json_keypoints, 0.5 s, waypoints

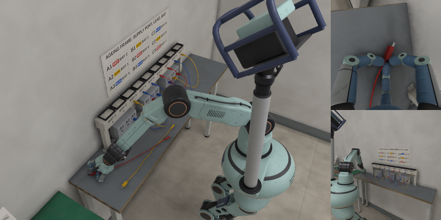R 580 407 5, 51 15 -85, 64 -72 26, 8, tips 0 -12 132, 13 9 133, -6 5 134. Base. Camera -101 924 1178, 36 -63 -69, -87 -49 0
{"arm": {"points": [518.4, 389.5, 106.5, 571.1, 417.5, 1.4, 589.0, 397.3, 8.7], "thumb": [0.0, -12.2, 132.2], "index": [13.5, 8.8, 133.1], "middle": [-6.1, 4.5, 133.7]}, "base": [0.0, 0.0, 0.000]}

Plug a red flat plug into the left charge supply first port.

{"arm": {"points": [520.3, 391.0, 124.2, 576.0, 415.5, 20.3, 588.8, 401.0, 25.7], "thumb": [0.0, -8.1, 129.9], "index": [8.8, 4.9, 129.6], "middle": [0.7, -0.1, 128.3]}}
